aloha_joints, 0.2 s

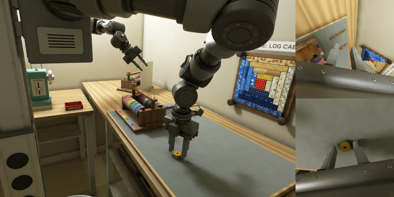R joints 81 54 -124 118 -55 -23 -47, 361 -361 839, 0 0 -100, 27 -96 0, 42. L joints 82 48 -92 131 -53 -42 38, 525 174 1048, 61 -36 -71, 62 -34 71, 30. Torso joints 825. Base. Camera -30 -771 1206, 51 81 -31, 85 -52 4
[1.437, 0.835, -1.602, 2.283, -0.919, -0.725, 0.659, 0.27, 1.413, 0.940, -2.161, 2.058, -0.952, -0.395, -0.826, 0.38, 0.825, 0.000, 0.000, 0.000]

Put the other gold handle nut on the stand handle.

[1.437, 0.836, -1.602, 2.284, -0.918, -0.725, 0.657, 0.27, 1.387, 0.929, -2.162, 2.038, -0.934, -0.416, -0.837, 0.02, 0.825, 0.000, 0.000, 0.000]
